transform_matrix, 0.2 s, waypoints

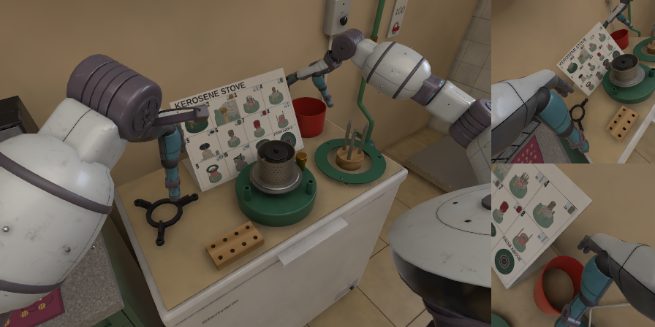R 937 -354 138, 0 0 -100, 90 43 0, 119, tips 22 -36 139, 30 151 139, 6 151 140. L 613 240 325, 0 0 -100, -94 34 0, 118, tips 21 12 152, 34 -127 155, 9 -127 155. Camera 143 308 720, 68 -33 -66, -48 -88 -5
right matrix: -0.426 0.905 -0.005 0.937 0.905 0.426 0.000 -0.354 0.002 -0.004 -1.000 0.138; gripper: 0.119; thumb: 0.022 -0.036 0.139; index: 0.030 0.151 0.139; middle: 0.006 0.151 0.140
left matrix: -0.342 -0.940 -0.001 0.613 -0.940 0.342 0.003 0.240 -0.002 0.002 -1.000 0.325; gripper: 0.118; thumb: 0.021 0.012 0.152; index: 0.034 -0.127 0.155; middle: 0.009 -0.127 0.155

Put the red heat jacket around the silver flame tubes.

right matrix: -0.426 0.905 -0.005 0.935 0.905 0.426 0.000 -0.356 0.002 -0.004 -1.000 0.131; index: 0.030 0.150 0.139
left matrix: -0.342 -0.940 -0.001 0.613 -0.940 0.342 0.004 0.240 -0.003 0.002 -1.000 0.325; thumb: 0.022 0.011 0.152; index: 0.034 -0.128 0.155
